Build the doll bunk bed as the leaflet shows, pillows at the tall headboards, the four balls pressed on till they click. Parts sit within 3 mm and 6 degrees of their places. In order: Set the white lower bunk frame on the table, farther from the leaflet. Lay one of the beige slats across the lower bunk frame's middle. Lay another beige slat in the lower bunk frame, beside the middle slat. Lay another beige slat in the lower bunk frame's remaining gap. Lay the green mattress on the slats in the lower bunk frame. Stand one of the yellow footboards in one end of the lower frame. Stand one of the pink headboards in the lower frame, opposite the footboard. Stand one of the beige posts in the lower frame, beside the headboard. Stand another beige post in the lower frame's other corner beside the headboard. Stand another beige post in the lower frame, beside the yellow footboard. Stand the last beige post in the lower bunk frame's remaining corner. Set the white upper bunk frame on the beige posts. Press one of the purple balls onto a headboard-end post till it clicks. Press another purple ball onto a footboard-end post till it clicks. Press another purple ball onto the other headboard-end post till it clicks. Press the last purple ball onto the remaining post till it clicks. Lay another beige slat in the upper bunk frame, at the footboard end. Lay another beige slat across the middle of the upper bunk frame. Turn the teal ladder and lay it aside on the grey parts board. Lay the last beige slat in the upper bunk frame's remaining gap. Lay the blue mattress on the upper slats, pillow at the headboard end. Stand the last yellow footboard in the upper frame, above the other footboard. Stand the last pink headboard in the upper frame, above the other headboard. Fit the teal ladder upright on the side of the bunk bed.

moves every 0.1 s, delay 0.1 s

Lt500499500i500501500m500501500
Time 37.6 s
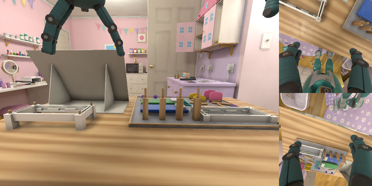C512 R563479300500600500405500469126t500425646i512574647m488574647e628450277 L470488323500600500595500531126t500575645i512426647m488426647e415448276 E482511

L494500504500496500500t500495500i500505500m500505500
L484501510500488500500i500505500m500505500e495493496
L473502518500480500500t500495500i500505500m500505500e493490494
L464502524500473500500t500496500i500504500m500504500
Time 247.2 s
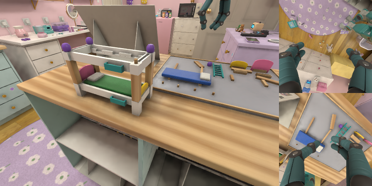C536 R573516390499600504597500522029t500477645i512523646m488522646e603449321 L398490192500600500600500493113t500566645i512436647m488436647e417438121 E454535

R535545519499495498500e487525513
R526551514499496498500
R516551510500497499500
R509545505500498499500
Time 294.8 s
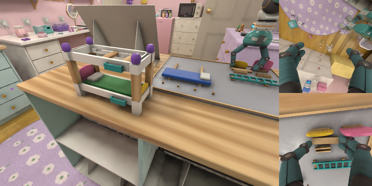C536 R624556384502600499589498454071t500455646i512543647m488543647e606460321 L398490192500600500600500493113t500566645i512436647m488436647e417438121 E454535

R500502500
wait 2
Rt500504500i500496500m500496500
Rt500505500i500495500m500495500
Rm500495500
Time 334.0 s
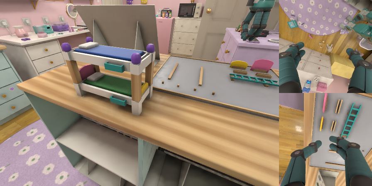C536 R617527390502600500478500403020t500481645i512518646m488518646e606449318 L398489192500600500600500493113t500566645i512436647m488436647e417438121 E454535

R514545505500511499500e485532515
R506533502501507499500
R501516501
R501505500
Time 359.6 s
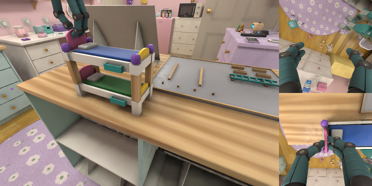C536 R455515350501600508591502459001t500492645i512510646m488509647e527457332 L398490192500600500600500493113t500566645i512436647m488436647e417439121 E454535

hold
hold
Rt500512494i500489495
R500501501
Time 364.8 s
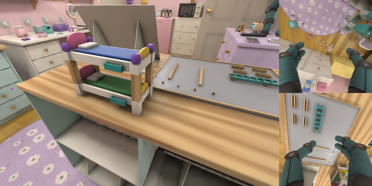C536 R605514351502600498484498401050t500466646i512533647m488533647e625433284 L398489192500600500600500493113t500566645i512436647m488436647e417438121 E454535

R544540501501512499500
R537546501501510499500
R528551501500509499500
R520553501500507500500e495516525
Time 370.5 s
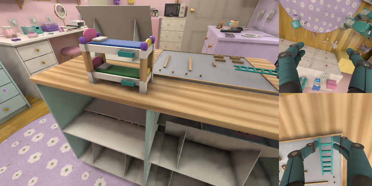C536 R632548351503600498459500409035t500475645i512526646m488526647e620438296 L398490192500600500600500493113t500566645i512436647m488436647e416439119 E454535

B492536484
B492534485
B492533486
B493530487
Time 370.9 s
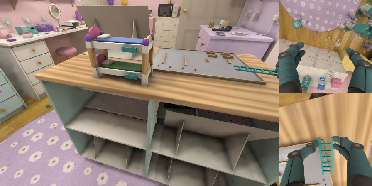C536 R632548351503600499459500409035t500475645i512526646m488526647e621438298 L398490192500600500600500493113t500566645i512436647m488436647e417439121 E454535

B494527488
R500500501 B495523490
B495520492
B496516493
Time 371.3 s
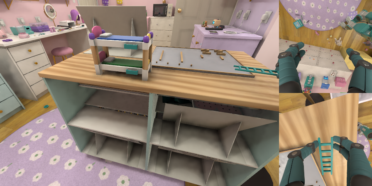C536 R632548351503600499459500409035t500475645i512526646m488526647e621438298 L398490192500600500600500493113t500566645i512436647m488436647e417439121 E454535

B497511495
B499506497
hold
hold
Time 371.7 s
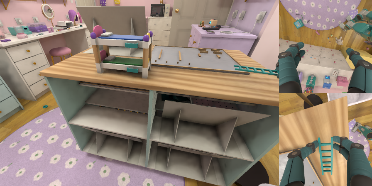C536 R632548351503600499459500409035t500475645i512526646m488526647e621438298 L398490192500600500600500493113t500566645i512436647m488436647e417439121 E454535

hold
hold
hold
hold
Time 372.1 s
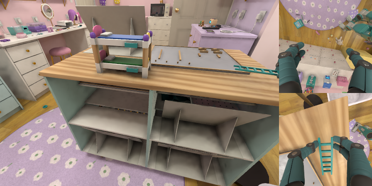C536 R632548351503600498459500409035t500475645i512526646m488526647e620438298 L398490192500600500600500493113t500566645i512436647m488436647e417439121 E454535

hold
R500482502499498498500
R499462504499495496500
R495449505498493495500
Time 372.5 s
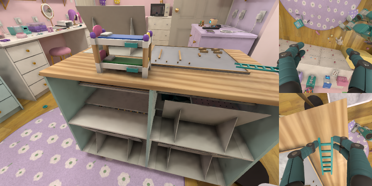C536 R631542352505600498461500408035t500475645i512526646m488526647e621437297 L398490192500600500600500493113t500566645i512436647m488436647e417439121 E454535

R490445507497492493500
R483445509497490492500e500488488
R476446510497488490500e499491493
R469450511498487489500
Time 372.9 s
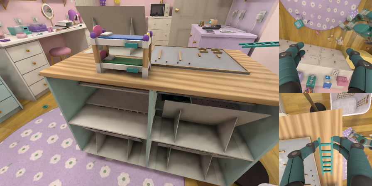C536 R626519355516599496474500404035t500475645i512526646m488526647e621431290 L398490192500600500600500493113t500566645i512436647m488436647e417439121 E454535

R464456512498486488500
R458461513498485487500
R454466514499485486500
R450470513500484485500
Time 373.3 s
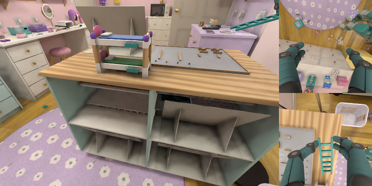C536 R610500361535594499495501400034t500475645i512526646m488526647e619429293 L398490192500600500600500493113t500566645i512436647m488436647e417439121 E454535

R448475512501483485500
R446479511502483485500
R448484509502484486500
R465491505502489491500
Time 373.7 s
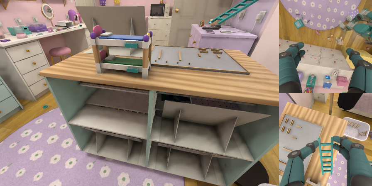C536 R588489367553584512519502402034t500475645i512526646m488526647e612434306 L398490192500600500600500493113t500566645i512436647m488436647e417439121 E454535

R483496502501495496500
R493498501501498498500
R494500501500498499500
R493500501500498499500
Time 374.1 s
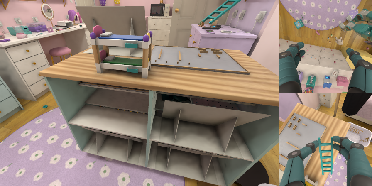C536 R581487368557580518527502404034t500475645i512526646m488526647e608439313 L398490192500600500600500493113t500566645i512436647m488436647e417439121 E454535

R494499501500498498500
R494499500501498498500
R494499500501498499500
R494499500500498499500
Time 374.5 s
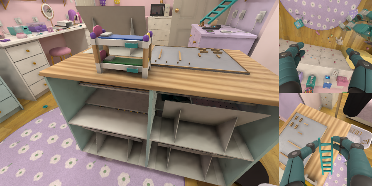C536 R578487368559578520530502405034t500475645i512526646m488526647e607441315 L398490192500600500600500493113t500566645i512436647m488436647e417439121 E454535

R494499501500498499500
R494499501501498498500
R494500501e496500503
R494500501500499499500t500517495i500485495e495498503
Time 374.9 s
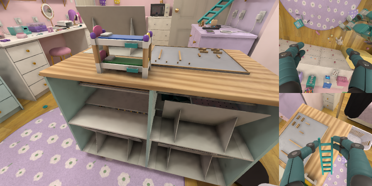C536 R576486368560577523533502406034t500475645i512526646m488526647e605442317 L398490192500600500600500493113t500566645i512436647m488436647e417439121 E454535

R493499501500498499500e494496502
R493497500501498498500e495495501
R493498500501498498500e495496502
R494499501501498498500e495496501
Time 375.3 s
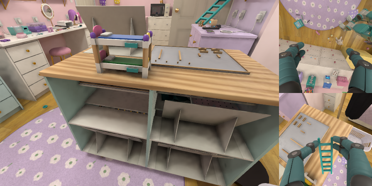C536 R573486369561575525535502406035t500474646i512526646m488526647e603441318 L398490192500600500600500493113t500566645i512436647m488436647e417439121 E454535

R495499501500498499500e495497502
R491497501501497498500e492496503
R473495501504492493500e479490509
R453492502507485489500e462484515
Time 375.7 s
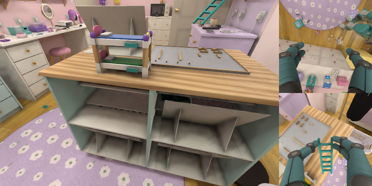C536 R569485369562573529540502408035t500474646i512526646m488526647e600439319 L398490192500600500600500493113t500566645i512436647m488436647e417439121 E454535

R443492502508482487500e453481517
R442494501509482486500e448482515
R444495500511482487500
R444497500512481488500
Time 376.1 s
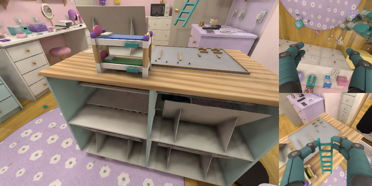C536 R548482371565558550560503420035t500474646i512526646m488526647e582432326 L398490192500600500600500493113t500566645i512436647m488436647e417439121 E454535

R445498499513480489500e449487503
R445500499515479489500e448488500
R446499499516479490500e451494499
R447503499516479491500
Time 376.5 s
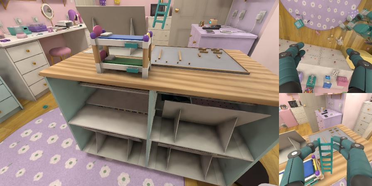C536 R523480371554534577581504442035t500474646i512525646m488525647e559427328 L398490192500600500600500493113t500566645i512436647m488436647e417439121 E454535

R449504499518478493500
R455510498517479494500
R470516498512485496500
R486520499507492498500
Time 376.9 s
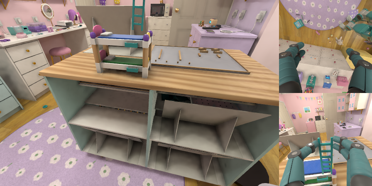C536 R499482371526505597596504474035t500474646i512525646m488525647e541429328 L398489192500600500600500493113t500566645i512436647m488436647e417438121 E454535

R496514500
hold
R500500500500499500500
hold
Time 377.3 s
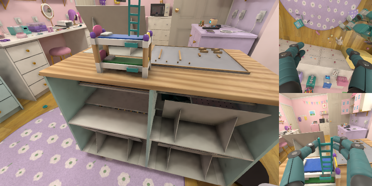C536 R497487371521500598598504479035t500474646i512525646m488525647e535434328 L398489192500600500600500493113t500566645i512436647m488436647e417438121 E454535

hold
R497495501500501501500
R494493502500502501500
R495502502500502501500
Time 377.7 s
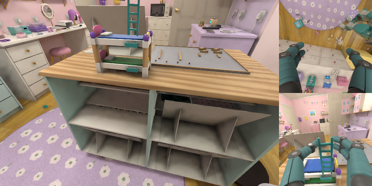C536 R496486371522500598598505478035t500474646i512525646m488525647e536433328 L398490192500600500600500493113t500566645i512436647m488436647e417438121 E454535

R497512502
R498511501
R499504500
hold
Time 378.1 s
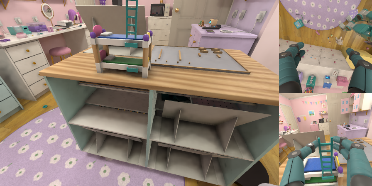C536 R495489372523500597597505477035t500474646i512525646m488525647e533436328 L398490192500600500600500493113t500566645i512436647m488436647e417438121 E454535

hold
R500505500499500501500
R501509500
R501507502499501500500
R501503503
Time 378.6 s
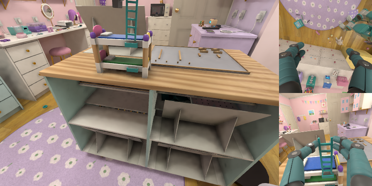C536 R495491372523501597597506477035t500474646i512525646m488525647e533437329 L398490192500600500600500493113t500566645i512436647m488436647e417438121 E454535

R500503502500500500500
R500504501
R501503500
R501502500500500499500
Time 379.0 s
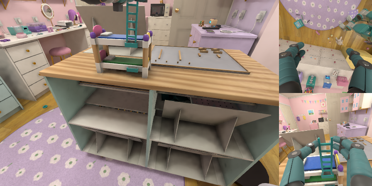C536 R495492372524502597597506476035t500474646i512525646m488525647e532438329 L398490192500600500600500493113t500566645i512436647m488436647e417438121 E454535

R496502501499500496500
R491503501498500494500
R493502501499500495500
Rt500518494i500487496
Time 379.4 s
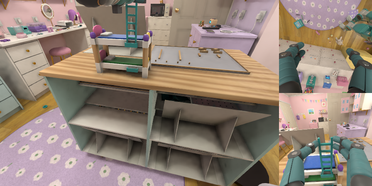C536 R493493373524502597597501476035t500474646i512525646m488525647e531438329 L398490192500600500600500493113t500566645i512436647m488436647e417438121 E454535

hold
hold
hold
R499507500
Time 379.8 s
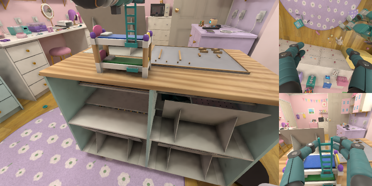C536 R493494373524501597597499476035t500474646i512526646m488525647e530439328 L398490192500600500600500493113t500566645i512436647m488436647e417438121 E454535

R499514500499500500500
R500522500
R500527501499500501500
R500531501
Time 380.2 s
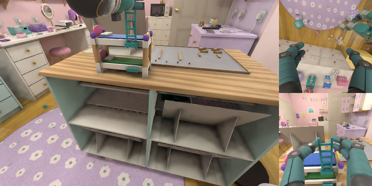C536 R493499373524502597597499476035t500474646i512526646m488525647e528442329 L398490192500600500600500493113t500566645i512436647m488436647e417438121 E454535

R499531500499500500500
R500528500e490518499
R500524499
R500517500
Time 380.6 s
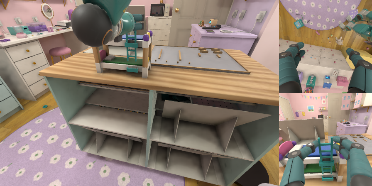C536 R493512373524504597597499476035t500474646i512526646m488525647e524451329 L398490192500600500600500493113t500566645i512436647m488436647e417438121 E454535

R500512500
hold
hold
hold
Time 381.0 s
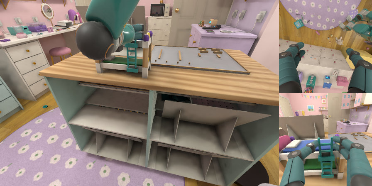C536 R493517373524503597597499476035t500474646i512526646m488525647e522455329 L398490192500600500600500493113t500566645i512436647m488436647e417439121 E454535

R500502500501500500500
R501504501
R501506501
R500506501501500500500
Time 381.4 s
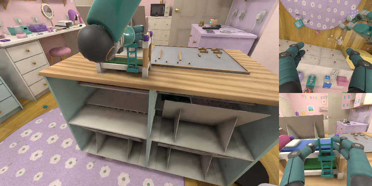C536 R493518373524503597597499476035t500474646i512526646m488525647e522456329 L398490192500600500600500493113t500566645i512436647m488436647e417439121 E454535

hold
R500504500
hold
hold
R500499500
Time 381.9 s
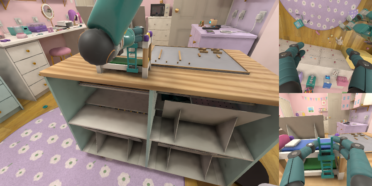C536 R493519373524501597597499476035t500474646i512526646m488525647e521458329 L398490192500600500600500493113t500566645i512436647m488436647e417439121 E454535

R500495500
hold
R500498500
hold
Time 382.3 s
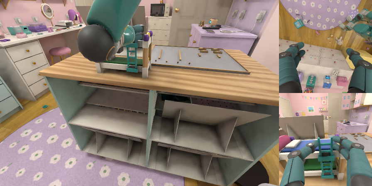C536 R493518373524502597597499476035t500474646i512526646m488525647e522456329 L398490192500600500600500493113t500566645i512436647m488436647e417439121 E454535

hold
hold
R500500500501500499500
R500501499502500499500
R500504499502501500500
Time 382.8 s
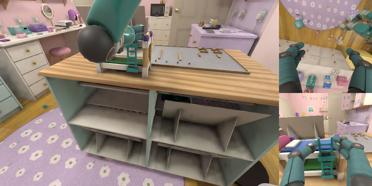C536 R493518373524501597597499476035t500474646i512526646m488525647e522457329 L398490192500600500600500493113t500566645i512436647m488436647e417439121 E454535

R500506500
hold
R500502500
hold
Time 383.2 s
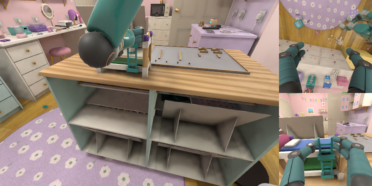C536 R493520373525499597597499475035t500474646i512526646m488525647e521459329 L398490192500600500600500493113t500566645i512436647m488436647e417439121 E454535

hold
R499503500
R500506500
R500506500
R500504500
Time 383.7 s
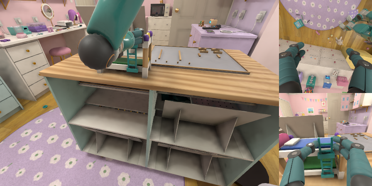C536 R493521373525500597597499475035t500474646i512526646m488525647e520460329 L398490192500600500600500493113t500566645i512436647m488436647e417439121 E454535

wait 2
Rt500514496i500490498m500489498
R500500500t500505499i500497499m500496499
Rt500499500i500501500m500501500
Rt500498500i500502500m500502500
Rt500497500i500503500m500503500
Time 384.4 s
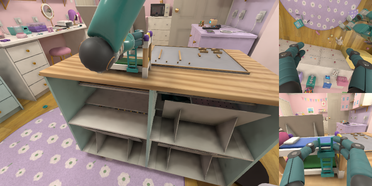C536 R493522373524500597597499476038t500472646i512527646m488527647e520461329 L398490192500600500600500493113t500566645i512436647m488436647e417439121 E454535

Rt500496500i500504500m500504500
Ri500503500
Ri500501500
hold
hold
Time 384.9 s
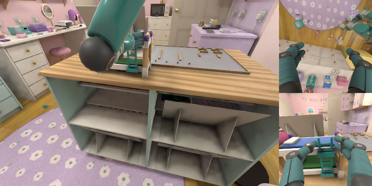C536 R493522373524500597597499476045t500469646i512531646m488531647e520461329 L398490192500600500600500493113t500566645i512436647m488436647e417439121 E454535

hold
R499500498
R497500489
R495500479e490498494
R493497471e478490487
R492492468e470482480
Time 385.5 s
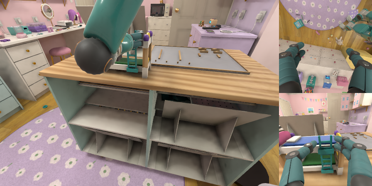C536 R492522368524500597597499476046t500468646i512531646m488531647e518461327 L398490192500600500600500493113t500566645i512436647m488436647e417439121 E454535

R493485469e472475478
R494477474e479471479
R496475481e488472484
R498478488e495477490
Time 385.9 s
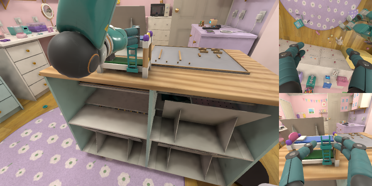C536 R489517357524500597597499476046t500468646i512531646m488531647e507451319 L398490192500600500600500493113t500566645i512436647m488436647e417439121 E454535

R499486494
hold
hold
hold
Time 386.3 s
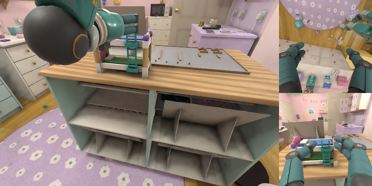C536 R488509352524500597597499476046t500468646i512531646m488531647e505444316 L398490192500600500600500493113t500566645i512436647m488436647e417439121 E454535

hold
hold
hold
hold
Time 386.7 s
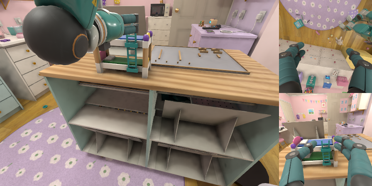C536 R488509352524500597597499476046t500468646i512531646m488531647e505444316 L398490192500600500600500493113t500566645i512436647m488436647e417439121 E454535

hold
hold
hold
hold
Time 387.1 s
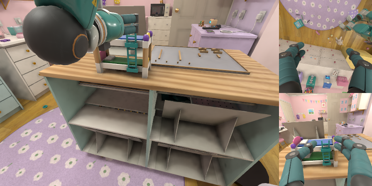C536 R488509352524500597597499476046t500468646i512531646m488531647e505444316 L398490192500600500600500493113t500566645i512436647m488436647e417439121 E454535

done
